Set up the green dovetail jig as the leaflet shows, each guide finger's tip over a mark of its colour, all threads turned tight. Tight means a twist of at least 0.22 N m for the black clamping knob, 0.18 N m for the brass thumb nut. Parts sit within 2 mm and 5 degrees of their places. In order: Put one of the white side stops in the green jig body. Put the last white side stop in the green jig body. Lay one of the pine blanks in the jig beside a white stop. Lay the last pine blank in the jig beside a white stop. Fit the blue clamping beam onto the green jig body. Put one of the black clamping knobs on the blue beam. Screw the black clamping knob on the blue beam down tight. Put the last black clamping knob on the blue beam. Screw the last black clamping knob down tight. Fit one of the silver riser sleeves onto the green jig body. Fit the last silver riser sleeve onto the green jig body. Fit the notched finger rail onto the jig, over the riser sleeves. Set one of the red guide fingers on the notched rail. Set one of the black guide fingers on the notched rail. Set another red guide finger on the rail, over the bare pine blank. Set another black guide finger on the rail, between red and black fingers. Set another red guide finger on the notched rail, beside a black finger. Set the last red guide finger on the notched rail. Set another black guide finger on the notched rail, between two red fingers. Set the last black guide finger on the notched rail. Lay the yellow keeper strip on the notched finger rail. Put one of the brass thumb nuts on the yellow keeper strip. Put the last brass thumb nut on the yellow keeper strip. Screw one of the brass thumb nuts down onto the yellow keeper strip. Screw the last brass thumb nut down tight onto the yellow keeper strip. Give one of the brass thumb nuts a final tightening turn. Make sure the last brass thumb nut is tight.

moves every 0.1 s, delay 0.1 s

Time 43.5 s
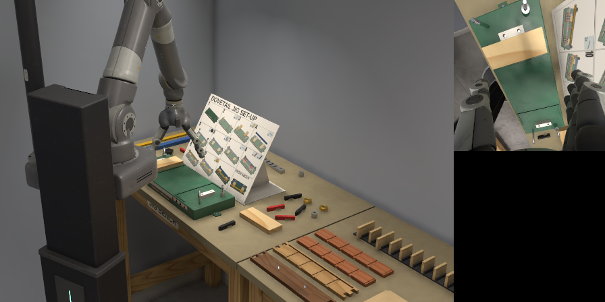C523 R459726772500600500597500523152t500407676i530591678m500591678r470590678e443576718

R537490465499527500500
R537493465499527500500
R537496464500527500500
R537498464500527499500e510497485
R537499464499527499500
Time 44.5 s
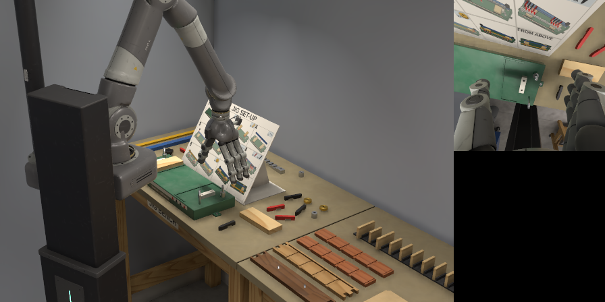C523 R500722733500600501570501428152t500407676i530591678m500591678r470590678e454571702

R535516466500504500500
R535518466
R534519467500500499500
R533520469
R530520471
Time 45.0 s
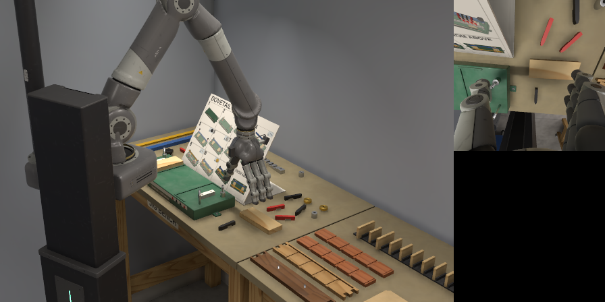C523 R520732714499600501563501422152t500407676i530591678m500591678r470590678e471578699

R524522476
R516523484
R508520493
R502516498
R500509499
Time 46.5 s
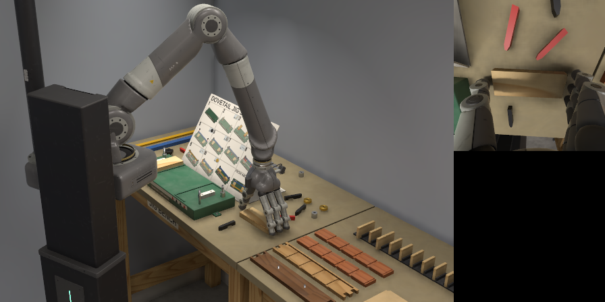C523 R532751703500600500563500422152t500407676i530591678m500591678r470590678e489593697

Re503502498
hold
hold
hold
Rt500505500i500495500m500495500r500495500
hold
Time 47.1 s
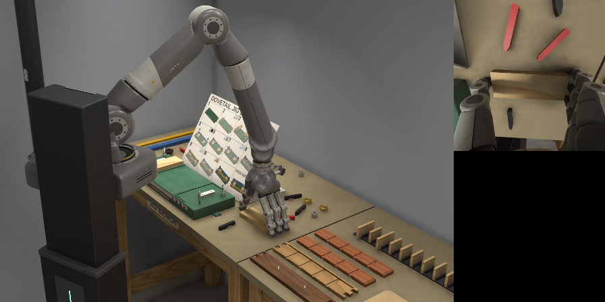C523 R532752703500600500563500422152t500407676i530591679m500590678r470590679e490594696

Rm500496499
Rt500503499i500497499m500496499r500497499
Ri500497500m500496500r500496500
Rt500499500i500501500m500499501r500501500
Rt500510504i500497502m500495502r500497502
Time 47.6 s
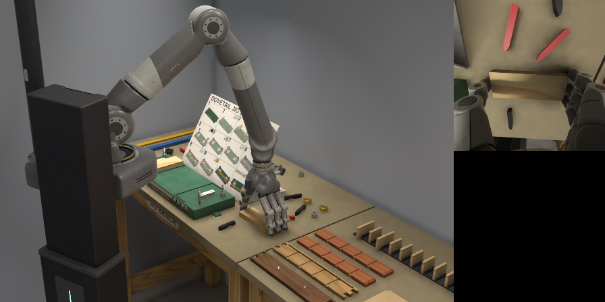C523 R532752703500600500563500422148t500412676i530584678m500583678r470583678e490594696

Rt500521506i500491503m500489503r500491503
Rt500529506i500486503m500485503r500486503
Rm500484503r500486503
R500499499t500528505i500486503m500484503r500486503
R500496499i500487503
R500492500t500527505
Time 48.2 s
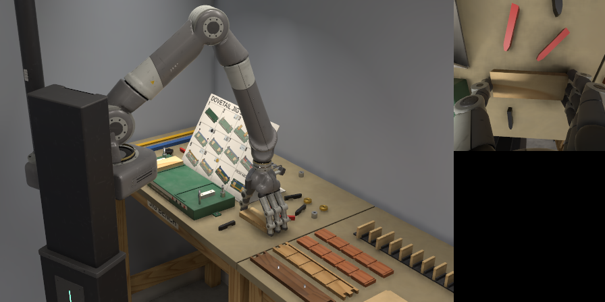C523 R532752703500600500563500422144t500415677i530583679m500582678r470582679e490594696

R499491501t500526505i500488503m500485503r500487503
R499491500t500524505m500486503r500488503
R500491500t500523505i500489503
R501493500m500487503r500489502
R500495500t500522504
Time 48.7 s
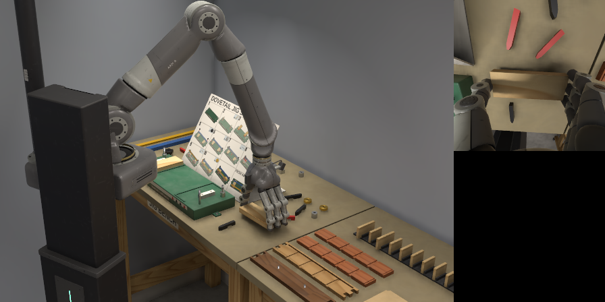C523 R532747703500600500563500422144t500415677i530583679m500582678r470582679e487590696

R500497500i500490502
hold
Rt500520505m500488503r500490503
Rt500519505i500491503m500489503r500491503
Rt500518504i500492502
R497494502500498500500t500517504m500490502r500492502
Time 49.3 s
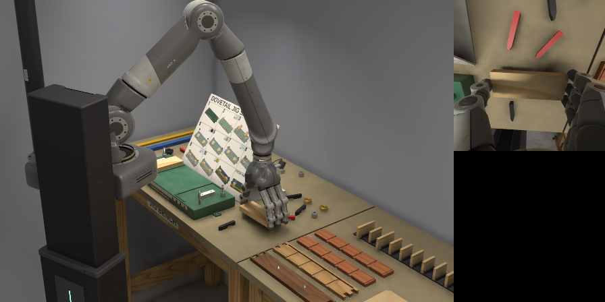C523 R532746703500600500563500422145t500415677i530583679m500583678r470583679e487589695

R493483505500495500500t500518504i500491502m500489502r500491502
R485474510500488500500t500519504
R477469515500481500500
R470468520499475500500
R467470523499472500500t500517504i500492502m500489503
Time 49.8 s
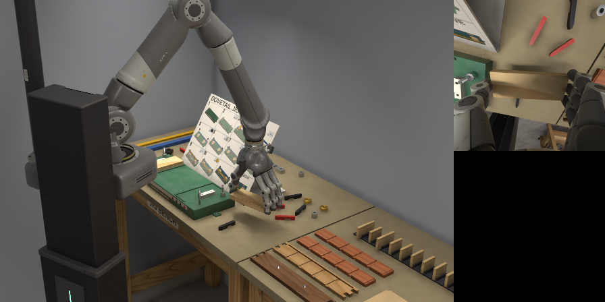C523 R524734708501600500579500439145t500415677i530583679m500583678r470583679e477581694

R465476524500471501500
R464484524500470501500
R464491523500469501500
R464497525500469501500
R464502525500470501500
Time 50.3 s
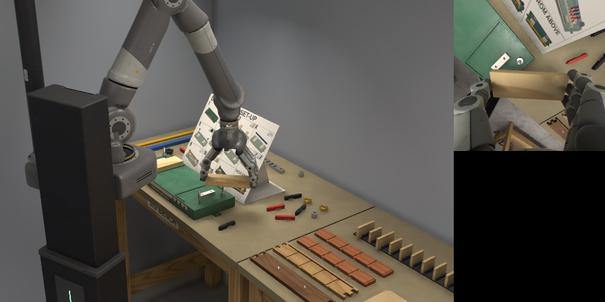C523 R504725721501600500600499493145t500415677i530583679m500583678r470583679e461571693

R464505525500470501500
R465507523500471501500
R468509522500473501500t500516504m500490503r500492502e500503509
R473513518500477501500e504506511
R480516514500482500500e506508514
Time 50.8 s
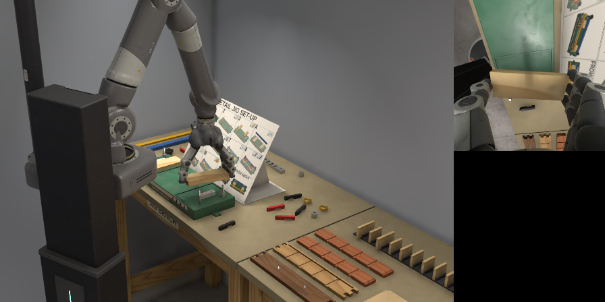C523 R485729734500600499588500547145t500415677i530583679m500583678r470583679e457571698

R486516509500488500500e507508514
R493513505e507507512
R498511501501499501500e506506509
R500509500e506506507
R500506500500500500500e504504504
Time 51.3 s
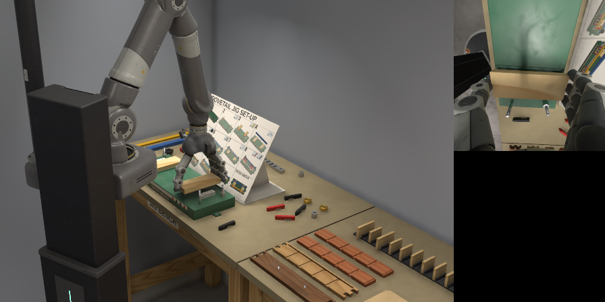C523 R479736737499600500580501560145t500415677i530583679m500583678r470583679e460575705

hold
hold
hold
R500500500
hold
R500502500501500499500
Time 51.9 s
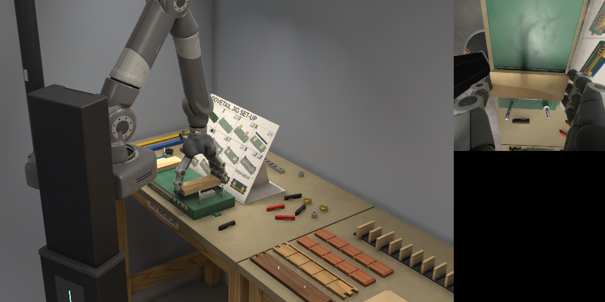C523 R479738737499600499580501560145t500415677i530583679m500583678r470583679e461576706

R501504500501500498500
R501505500501500497500
R500505500
R501504498
R503503497
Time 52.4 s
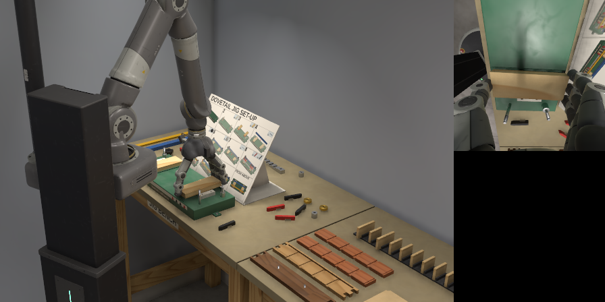C523 R480740738503600501580497560145t500415677i530583679m500583678r470583679e461577709

R502503497
R500503498
R499502498
R498501498
R499501499
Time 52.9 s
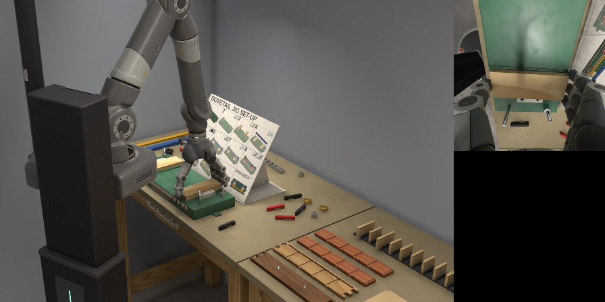C523 R480741737503600501580497560145t500415677i530583679m500583678r470583679e462578710

R500502500499500502500
R500502501
R500503501499500501500i500491502r500491502
hold
hold
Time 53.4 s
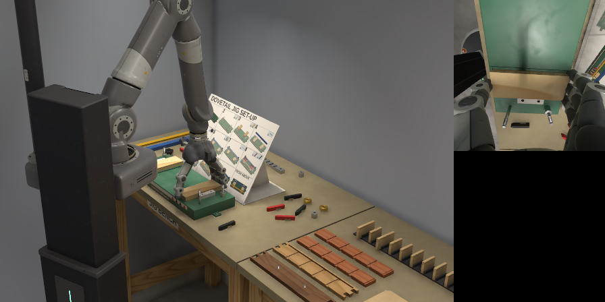C523 R480742737500600500580500560145t500415677i530583679m500583678r470583679e463579710

R500501500500500500500
hold
Rt500512503i500493502m500492502r500494502
Rt500504501i500498501m500497501r500498501
Rt500499500i500501500m500501500r500501500
Rt500498500i500502500m500502500r500502500
Rt500497500i500503500m500503500r500503500
R500501500t500497500i500503500m500504500r500504500
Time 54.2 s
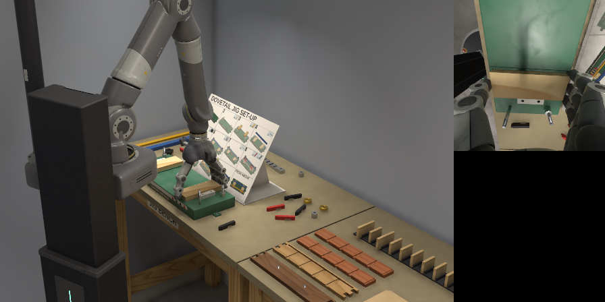C523 R480743737500600499580500560149t500412676i530585678m500585678r470585678e463580710

Rt500496500i500504500m500504500r500504500
hold
hold
hold
R500499500
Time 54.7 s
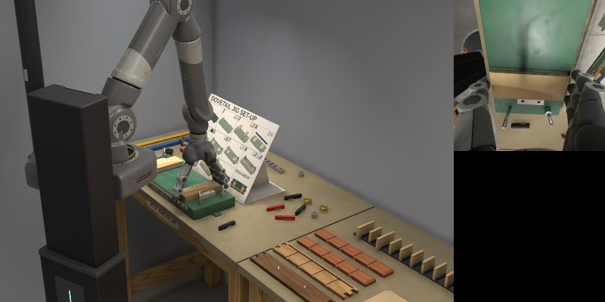C523 R480743737500600499580500560152t500407676i530590678m500590678r470590678e464580711

R500493500
R500486500
R500483500
R500484500
R500491500
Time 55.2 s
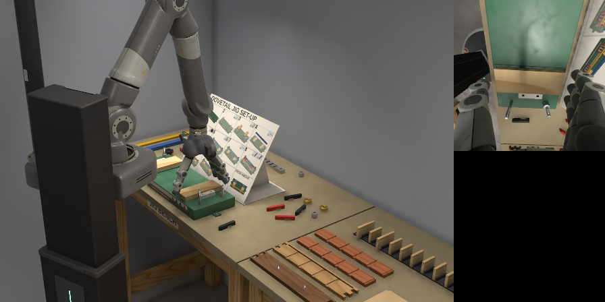C523 R480737737501600499580500560152t500407676i530590678m500590678r470590678e461576707

hold
R500500500
hold
R500498501t500504500i500496500m500495500r500496500
R497493505500497500500t500512500i500488500m500487500r500489500
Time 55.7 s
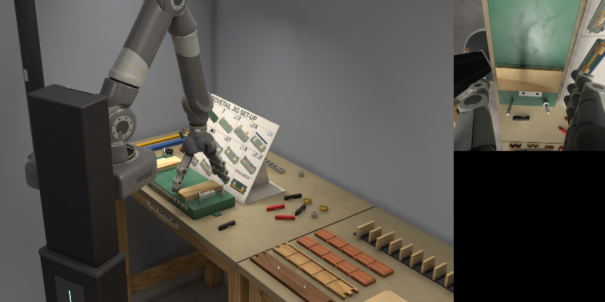C523 R480735737500600499580500560152t500408676i530590678m500590678r470590678e460575705

R494488510500494500500i500489500m500488500r500489500
R491489514500491500500t500510499i500489499m500489500r500490499
R490493517500490500500t500508499i500489499m500488500r500490499
R490496518500489501500t500507500i500489500m500488500r500489500
R490498519500489501500t500506500i500488500m500488500r500488500
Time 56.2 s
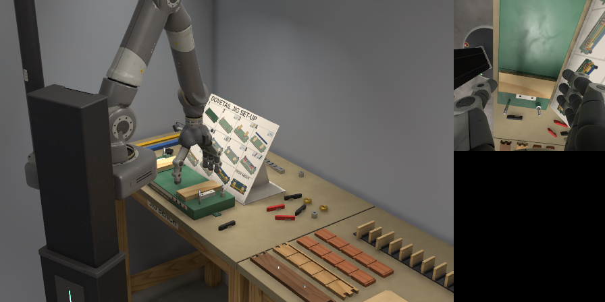C523 R476730744500600499570500571123t500423676i530571678m500569678r470572678e456573704

R490498518500490500500t500507500i500487500m500488500r500488500
R490497519500489500500t500508500i500488500m500488500r500488500
R490498518500489500500t500509499i500488500m500488500r500488500
R490498518501489500500t500510499i500488500m500488500r500488500
R489498517500489500500t500510500i500488500m500488500r500488500
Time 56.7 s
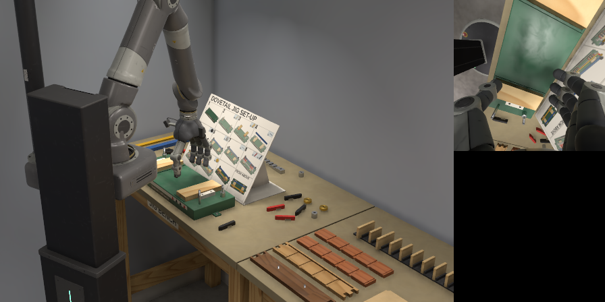C523 R470729754500600499554500584094t500434676i530552678m500551678r470553678e455574708

R489498517500490500500t500511500i500488500m500488500r500488500
R490497519500490501500t500511500i500488500m500488500r500488500
R490497518500489501500t500511500i500488500m500488500r500488500
R490498518501489500500t500512500i500489500m500495500r500488500
R489498518501489500500t500512500i500495500m500495500r500495500
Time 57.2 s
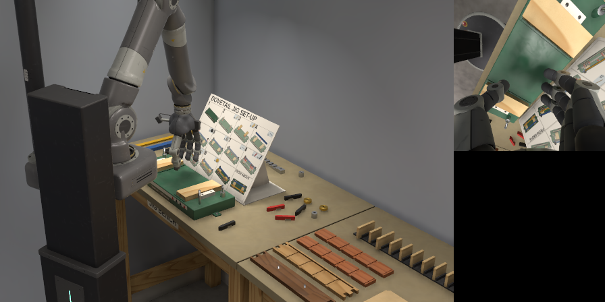C523 R464728764500600499535501594061t500449676i530534678m500533678r470535678e454576711

R490497518500489500500t500512500i500496500m500496500r500495500
R491498518500490500500t500512500
R491498518500490500500t500508500i500499500m500499500r500499500
R491499518500489500500t500506498i500496499m500496499r500496499
R492499519500489500500t500503500i500499500m500499500r500499500e505507507
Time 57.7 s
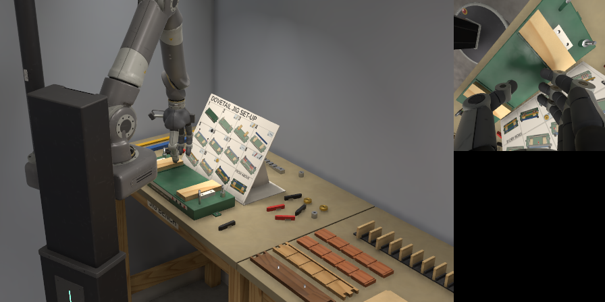C523 R458727774500600499515501599041t500464676i530529678m500529678r470529678e454578715

R493499520501489500500t500505499i500498500m500498500r500498500
R493500519501490500500t500512497i500495499m500494499r500495499
R492500519500490500500t500501500i500500501m500499500r500500499
R493500519500489500500t500499501i500502500m500503500r500502500
R494500519500489500500r500504501
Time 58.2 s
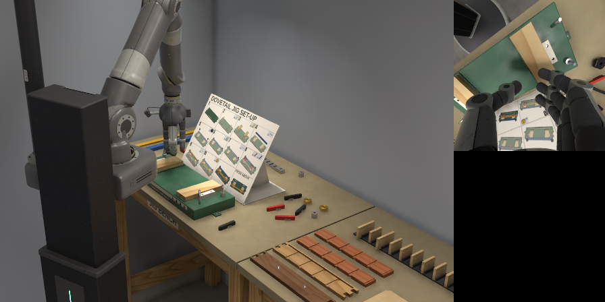C523 R454727785500600499494501600030t500472674i530526678m500525678r470525677e455582721

R493500519500489501500i500502500
R492500519501489500500
R493500519501490500500
R493500519500490500500
R494500519500489500500
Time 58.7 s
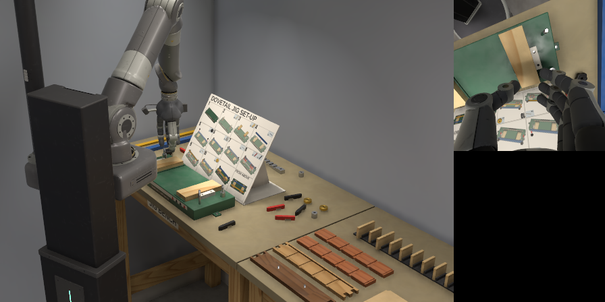C523 R450727796500600500473500596036t500469676i530528678m500529678r470528678e456587726

R493500519500489500500
R493499519501489500500
R493500519501489500500
R493501521500490500500
R492502523500490500500
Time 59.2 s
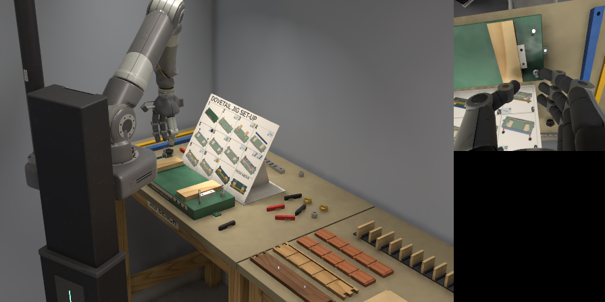C523 R446727806500600500453500588036t500469676i530528678m500529678r470528678e457592732

R492503527500491500500
R493504529501493500500
R494507529501495500500
R494508529500497500500
R494509529
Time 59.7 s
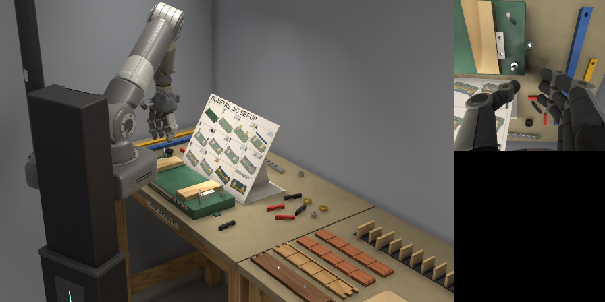C523 R442729822500600499441500581036t500469676i530528678m500529678r470528678e455602742

R495509529501499500500
R495510529
R495510529
R495510529
R495509529
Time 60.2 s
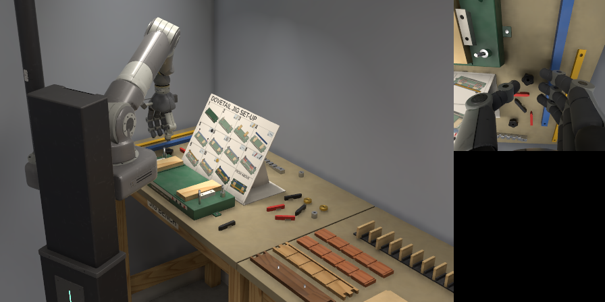C523 R439735838500600499440500580036t500469676i530528678m500529678r470528678e451616752

R495510529
R495511528
R496513526
R497515523
R498516515
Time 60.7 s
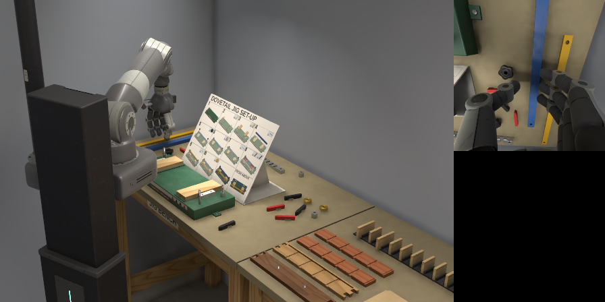C523 R436741854500600499440500580036t500469676i530528678m500529678r470528678e443635761

R498515507
R500508502
R500502500
hold
R500500500
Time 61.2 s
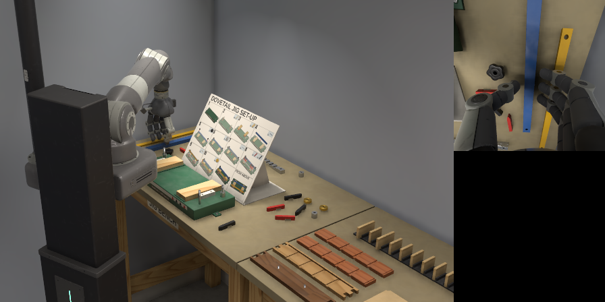C523 R436746857500600500440500580036t500469676i530528678m500529678r470528678e439644764

R499499499
R493495495
R487492491
R488498491
R493506494
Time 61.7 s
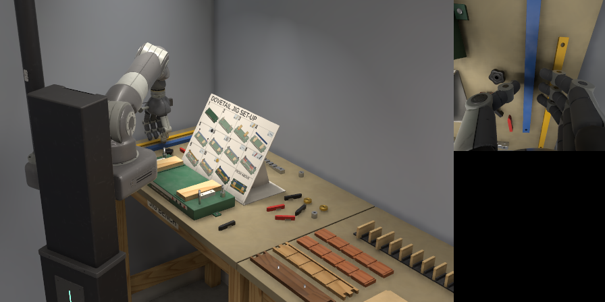C523 R432744854500600500440500580036t500469676i530528678m500529678r470528678e440639763

R497506498
hold
hold
hold
R501507500
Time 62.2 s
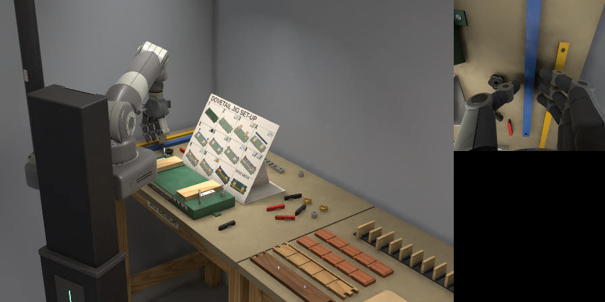C523 R431746853500600500440500580036t500469676i530528678m500529678r470528678e440638763

R501513500
R500513500
R500509500
R500507499
R500505500
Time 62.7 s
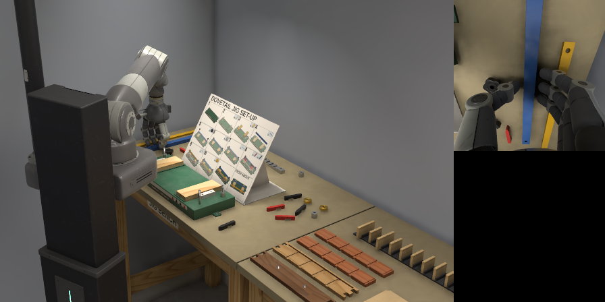C523 R431752853500600500440500580036t500469676i530528678m500529678r470528678e439642763

R500503500
hold
hold
hold
Rt500508500i500492500m500492500r500492500
Rt500502500i500499500m500499500r500499500
